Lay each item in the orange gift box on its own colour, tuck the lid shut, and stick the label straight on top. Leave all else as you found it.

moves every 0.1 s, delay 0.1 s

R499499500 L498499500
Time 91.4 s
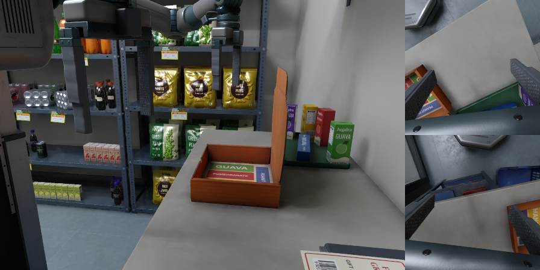C517 R466529369500600500550500587128e435470291 L519529487500600500550500587128e471477556

B499504505
B496514517
L499499502 B491527534
B487538549
B484547560
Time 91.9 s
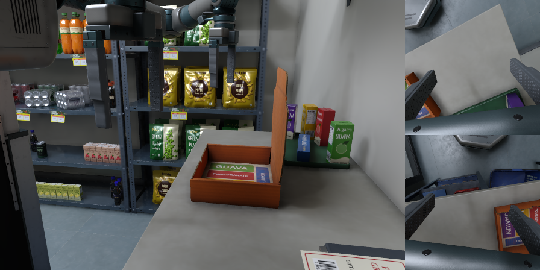C517 R473529387500600501542499591128e449470308 L514529510500600501541499591128e460477575

B482552566
R498499500 B481553567
B482549563
B485542554
B489531541
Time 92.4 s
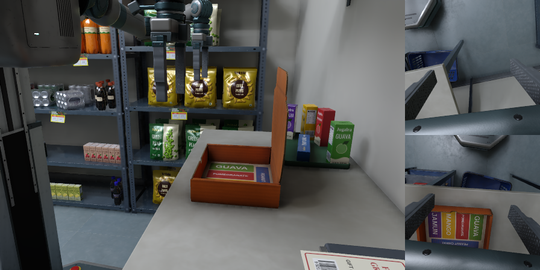C517 R481528443500600499519501598128e477470357 L493530572500600499519501598128e426477620

B493519526
hold
hold
hold
hold
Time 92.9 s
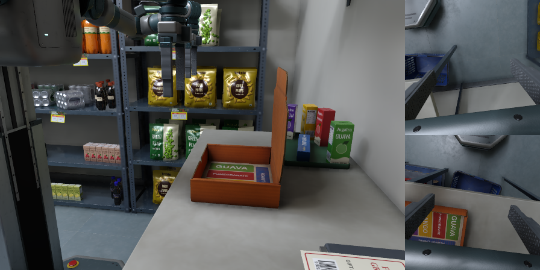C517 R482529450500600500515500599128e480470366 L487529580500600500515500599128e418475628

hold
hold
hold
hold
hold
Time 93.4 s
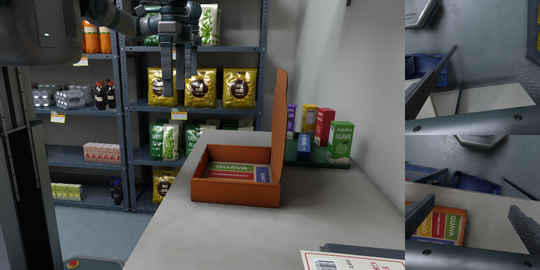C517 R481529452500600500515500599128e481470367 L487530581500600500515500599128e418477628

hold
hold
hold
R499500500 L498500500
R499504499e500506500 L498504499e501501500
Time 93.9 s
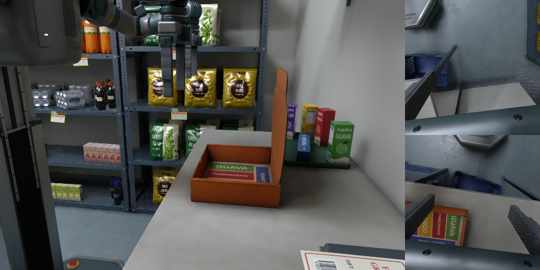C517 R481529452500600500515500599128e481470367 L487530581500600500515500599128e418477627

R499512498e500513500 L499511499e501509500
R499521498e500521500 L499520499e501516500
R499527499e500526500 L499525499e501522500
R499527500e500527501 L498527500e500523500
R498524500e500525501 L498523500e501521500
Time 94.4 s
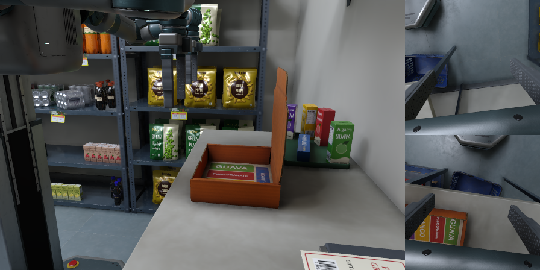C517 R482538451500600500515500599128e480479367 L487539581500600500515500599128e417485627

R498522499e500523501 L498521499e501520500
R498520499e500522500 L498519499e502519500
R499521499e500522500 L498520499e501519500
R499519499e500521501 L499519500e501518500
R499518499e500519501 L499518500e501516500
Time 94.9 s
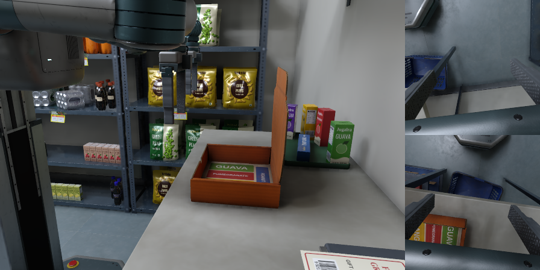C517 R481548451500600500515500599128e480489367 L487548581500600500515500599128e417495627

R498517499e500518501 L499517499e501515501
R498518499e501520501 L498518499e501517501
R499518499e501521501 L498518499e502519501
R499515499e501518501 L498514499e502517501
hold
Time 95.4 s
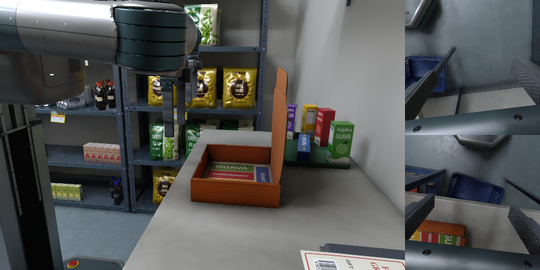C517 R481556451500600500515500599128e481497367 L487557581500600500515500599128e418503628

L499501500
hold
hold
hold
R500499499 L500499498500501499500
R501496494502503500500 L507498491497506496500
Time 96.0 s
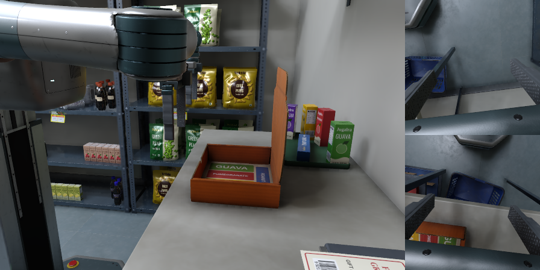C517 R481557451500600500515500599128e481498367 L487557581500600500515500599128e418504628

R503492487504508499500 L518496481492513492500
R508485474509517498500 L534492465487523484500
R512478461513524498500 L549486452483532476500
R517471449518532499500 L559477446482537468500
R520466441521536500500 L564468447484537462500
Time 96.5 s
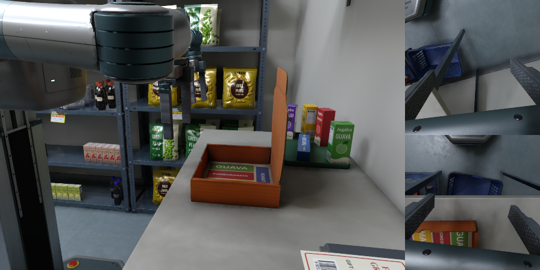C517 R485551442503599511536488593128e471498347 L501555568518597481545509589128e419507627

R521463438523538502500 L565458452488534457500e508546487
R522463436523538504500 L566449458492531453500
R523467435524537507500 L565441466496526449500
R523473434525537509500 L562434472500522447500
R523482432526535512500 L558428479504517445500
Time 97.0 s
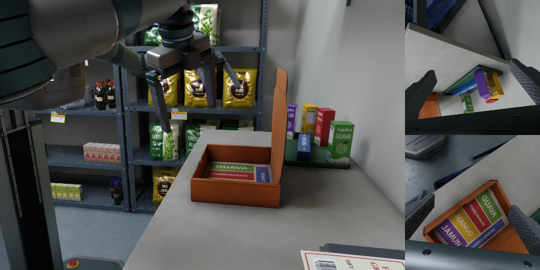C517 R495536414512590541580467549128e439499316 L530535550556566450579475556128e424526620

R523488430527534514500 L552422484507512444500
R524494428528532516500e442506474 L545418489509507444500
R524496429528531517500 L538415492511503444500e523536472
R523497433526527517500 L528413494513499444500e524533471
R520498442523523515500 L519412495513495444500
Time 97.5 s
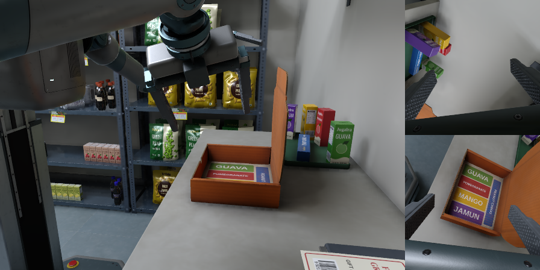C517 R506531383521571568598481490128e415502304 L551500543582513444539416537128e434540610

R514498457517517512500 L508413495513492444500
R509499472511511508500 L497417494513490445500
R504499486506506504500 L484430492512491450500e512500494
R501499495 L475443489511493456500
L469455487509494461500e495457529
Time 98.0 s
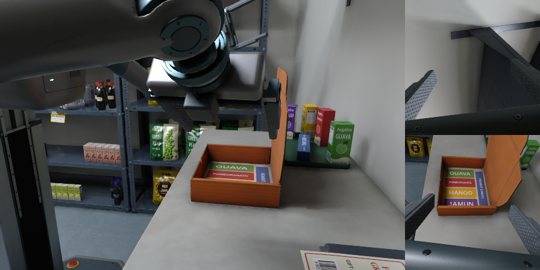C517 R512531367526558577595500468128e411504303 L552465540575458450461410517128e440542606

L458464481510498462500e492445534
L448473472511503462500e496447528
L439480457515508461500e506458516
L437485444516510461500e520475501
L434491437517509459500e529488490
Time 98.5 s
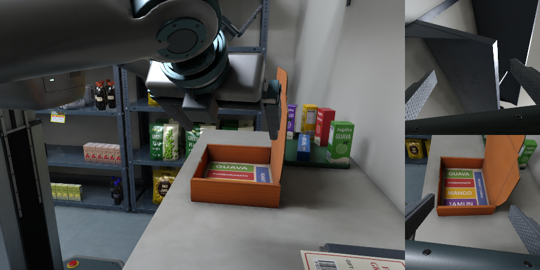C517 R512531367526558577595500467128e411504303 L532451527541432439416445505128e440524615

L430497438516508455500e534496484
L427506441515507451500e534499482
L426517445514506449500
L429530447515507449500
L433542448516508450500
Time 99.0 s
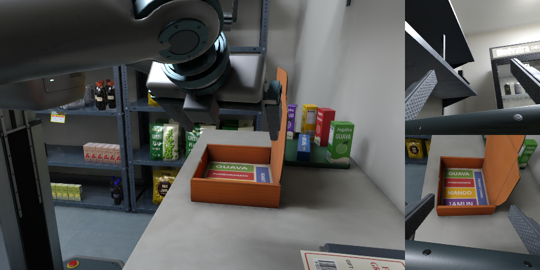C517 R512531367526558577595500468128e411504303 L502453501486439422401512508128e454523608

L441554451518509450500e537491476
R499499500 L450564453519510451500e537488475
L462573458521510451500e538485473
L473580462522510450500e538481472
L488584468525510450500e539476470
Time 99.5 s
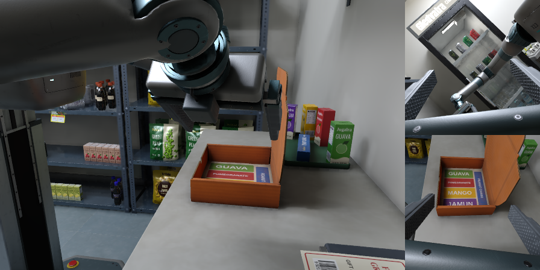C517 R512531367526558577595500468128e411504303 L480477482448483417431566529128e466520600

L504585474527509450500e537472471
L522580482529507451500e536468469
L537574489529505451500e534466467
L553561495530503452500e532463467
L565548500531500452500e530459466
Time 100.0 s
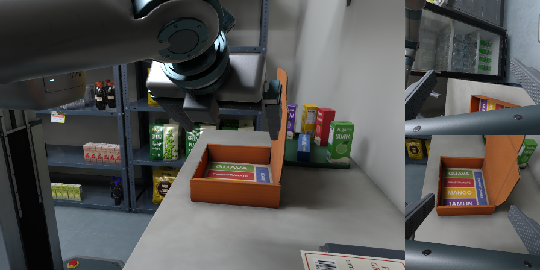C517 R512531367526558577595500468128e410504303 L486516470455562435501573569128e485506584

L575530505531497452500e527455467
L581512510530493453500
L579494516527489456500e517451472
L573479523524484461500e511451479
L559474525518483468500
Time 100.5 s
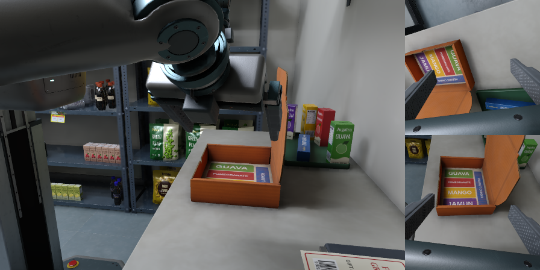C517 R512531367526558577595500468128e410504303 L519526474516595473529521593128e494485571

L542476522512485476500
L525484514507490485500
hold
L503497503
hold
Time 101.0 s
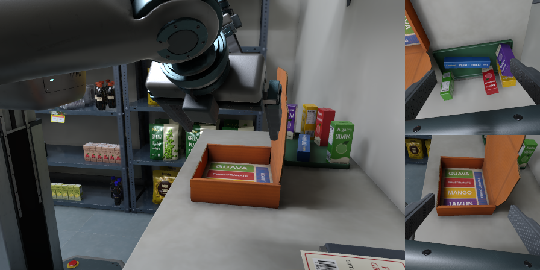C517 R512531367526558577595500468128e410504303 L534518481545589493515500599128e495478567

hold
hold
hold
R498498502 L498499502
hold
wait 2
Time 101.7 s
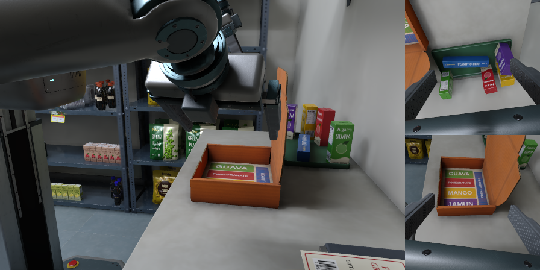C517 R511531367526558577595500468128e410503303 L534518481545589493515500599128e495478568

hold
L501500501498496501460
L503501500496490502460
L506504498491479504460
L510505497487469505470
L513507496482460507500
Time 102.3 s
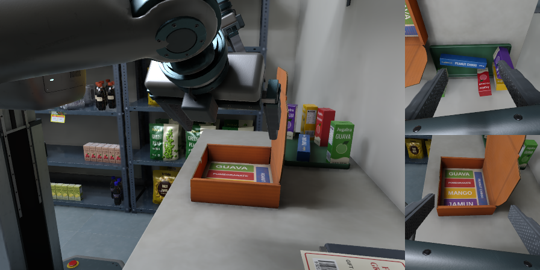C517 R512531367526558577595500467128e410503303 L536519480542590494493509599088e496479566

L516508495480453508500
L517509495479449508500
L517509494480448508500
L517509494481448508500
L517508494482447507500
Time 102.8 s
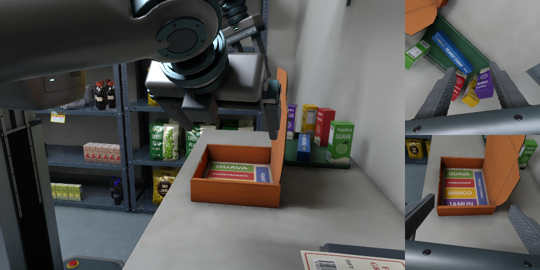C517 R512531367526558577595500468128e410503303 L544523477534594496426530560058e499485559

Re503501501 L517509495483447507500e505501484
L517509495483446507500e505499484
L518508495484446507500e504500485
L517508494485446507500
L517508494486446507500
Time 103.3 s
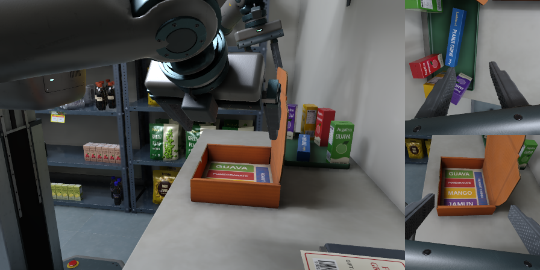C517 R511531367526558577595500467128e410503303 L551527475527596497404526486058e501486553

L517508494487445506500
L517508495489445506500
L517509495490445506500
L517508494491445506500
L517509494491445506500
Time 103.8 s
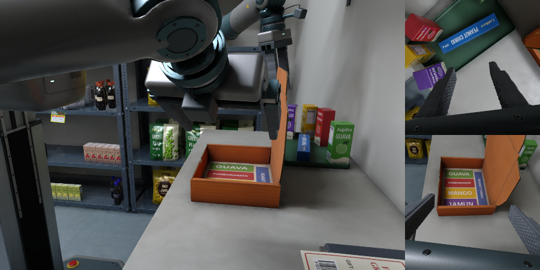C517 R512531367526558577595500468128e410504303 L560532471517599498454506411058e504489541

L517508495492444506500
L517508495493444505500
L517508494495444505500
L517508494496444505500
L517508494497444505500
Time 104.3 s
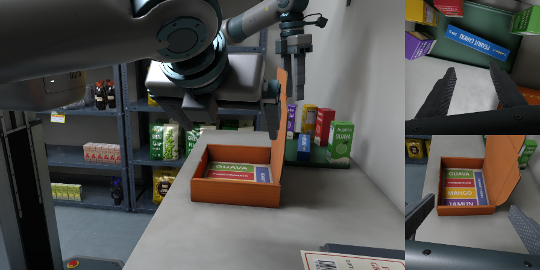C517 R512531367526558577595500468128e410504303 L569536468508600500538497408058e505490528

L517508495497445505500
L515507496498449504500
L513506496499455504500
L509504497500466502500
L506503498500477501500
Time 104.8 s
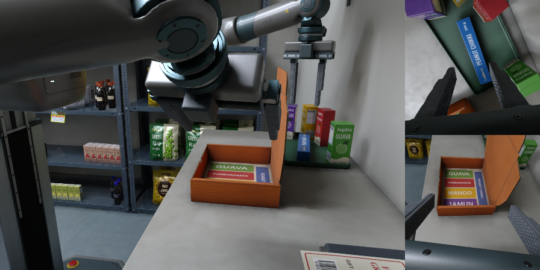C517 R512531367526558577595500468128e410504303 L576539466500600500591500458058e505488512

L502501500500488500500
R499498502
hold
hold
L498499502
hold
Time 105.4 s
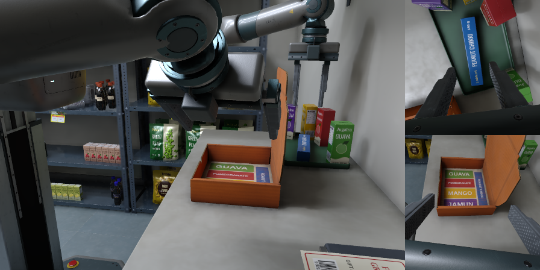C517 R512531367526558577595500468128e410504303 L577540465500600500595500468058e504487509

hold
hold
L497499502
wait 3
L499505501
L499513502
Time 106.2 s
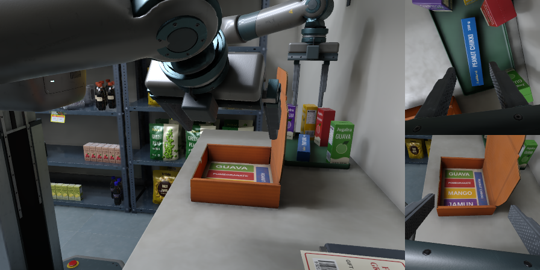C517 R512531367526558577595500468128e410504303 L577540466500600500595500468058e505487510

L499527502
L499538502
L499545501
L498546501
L498543502
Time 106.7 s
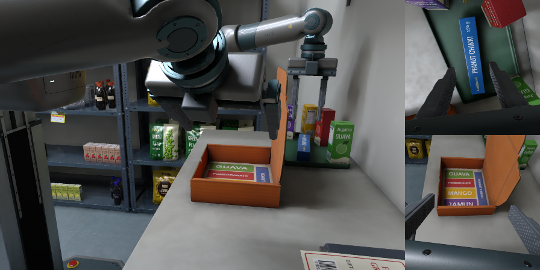C517 R512531367526558577595500468128e410504303 L577554466500600500595500468058e504496511

L498537502
L498529502
L498522501
L498515501
L498509501
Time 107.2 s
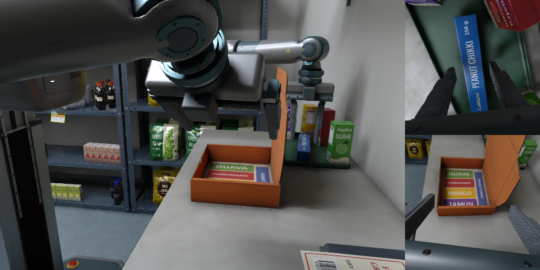C517 R512531367526558577595500468128e410504303 L577569466500600500595500468058e504504511

hold
hold
hold
L498499501500500500474
hold
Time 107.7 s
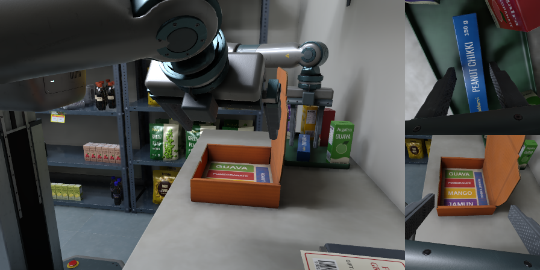C517 R512531367526558577595500468128e410504303 L577571466500600500595500468057e504504510

hold
hold
hold
L498495501
L498490501
L499479501
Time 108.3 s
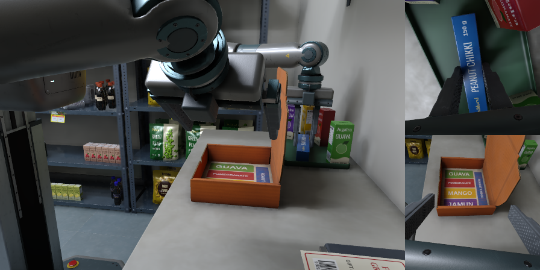C517 R512531367526558577595500468128e410504303 L577570466500600500595500468034e504504510

L497469502499501500500
L490460503499507499500e502490514
L480459505500513498500
L470466508500520497500
L462476509501525496500
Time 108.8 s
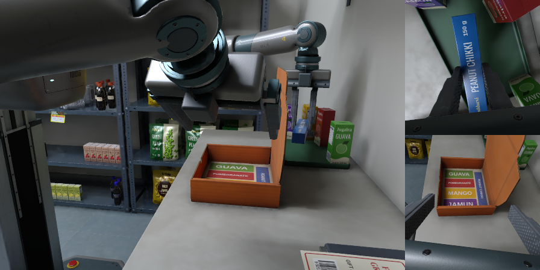C517 R512531367526558577595500468128e410503303 L572555466503600500590498456034e505501521

L456483510501530496500
L449486510501535495500e496500552
L442488512502540495500e494495554
L434488513503544494500e493484554
L428488514505548493500e491485550
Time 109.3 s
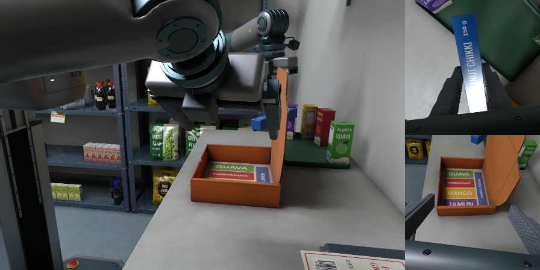C517 R512531367526558577595500468128e410503303 L549549471512599499553493415034e502501545

L427488513506551493500e491485541
L428490510508552493500
L441493498509552493500
L456497482510551492500
L477502461512551492500
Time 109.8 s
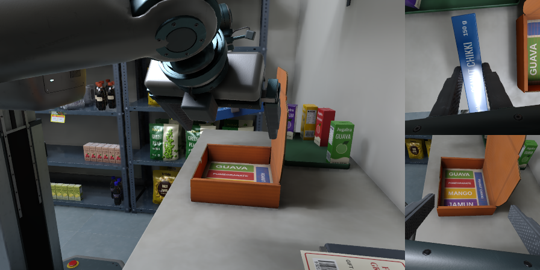C517 R511530368526558577595500468128e410504303 L522545472524597497477503403034e500496557

L494506443513551492500
L506509431514550491500
L512510426515549490500
L513509425515549490500
L514509425517549489500
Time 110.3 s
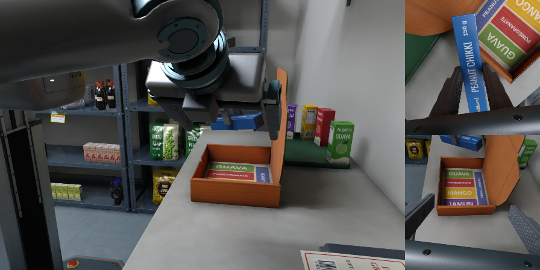C517 R512531367526558577595500468128e410503303 L523549442535594496419528449034e505492530

L513509429516545490500
L512508435515541490500
L510506450512532492500
L507503465508522494500
L504501482504512496500
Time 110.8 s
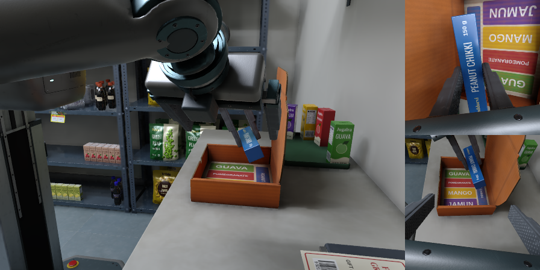C517 R512531367526558577595500468128e410503303 L529553416543590494411544509034e504488505

L501500493
L500499499500502499500
hold
hold
L499498501
hold
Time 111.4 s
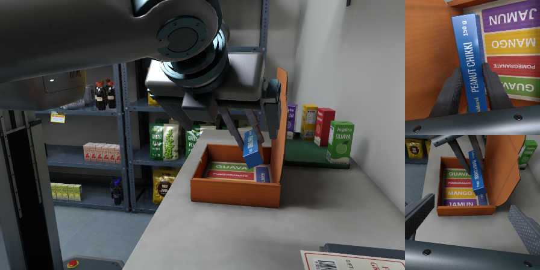C517 R512531367526558577595500468128e410503303 L529553414545589493412545514034e504488503

hold
L500498501
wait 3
L499502501
L500507501
L502517500
